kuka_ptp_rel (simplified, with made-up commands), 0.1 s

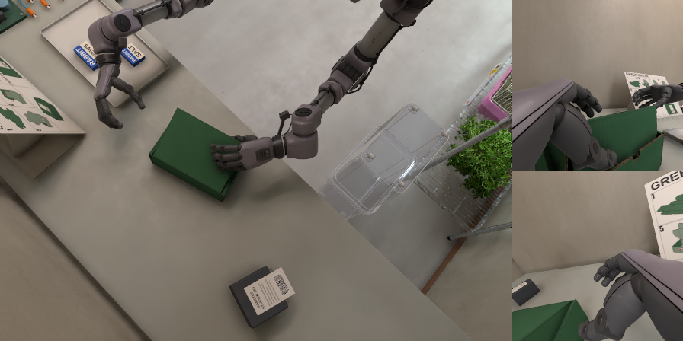R joints 29 12 82 65 -62 13, 656 -170 981, 5 87 -49, 99 0 11, 68, tips 15 5 124, 24 88 125, 5 89 125, -14 88 122, -36 87 110. L joints 5 -2 110 55 -54 -9, 550 75 971, 26 -79 -56, -86 8 -50, 64, tips 15 -6 124, 24 -85 126, 5 -86 125, -14 -87 121, -37 -90 109. Torso joints 477. Base. Camera 874 284 1961, -31 -9 -95, -62 77 13

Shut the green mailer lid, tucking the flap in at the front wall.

R: GRIP(67.4)
L: PTP_REL {A1 -0.14, A2 -0.14, A3 0.14, A4 -0.20, A5 0.12, A6 -0.17}
L: GRIP(46.0)
L: SET_thumb({thumb_x -0.4, thumb_y 1.3, thumb_z 0.0})
L: SET_index({index_x -0.2, index_y 0.9, index_z 0.0})
L: SET_middle({middle_x 0.0, middle_y 1.6, middle_z 0.0})
